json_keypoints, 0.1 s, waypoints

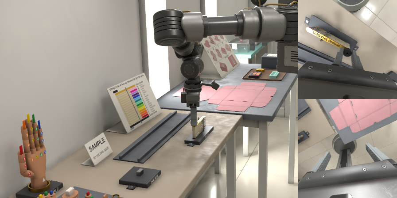R 355 -151 296, 0 0 -100, 0 -100 0, 110. L 394 319 82, 0 0 -100, -52 85 0, 25. Camera -532 1737 665, 60 -75 -28, -79 -61 -6
{"right": {"points": [355.4, -151.0, 415.9, 355.4, -85.9, 296.0, 355.4, -215.9, 295.8]}, "left": {"points": [393.8, 318.7, 202.2, 382.0, 338.2, 82.3, 405.3, 299.9, 82.1]}}

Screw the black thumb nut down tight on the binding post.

{"right": {"points": [355.8, -150.8, 415.9, 355.8, -85.6, 296.0, 355.8, -215.6, 295.8]}, "left": {"points": [393.6, 319.4, 201.5, 378.3, 342.1, 81.5, 408.4, 297.4, 81.4]}}
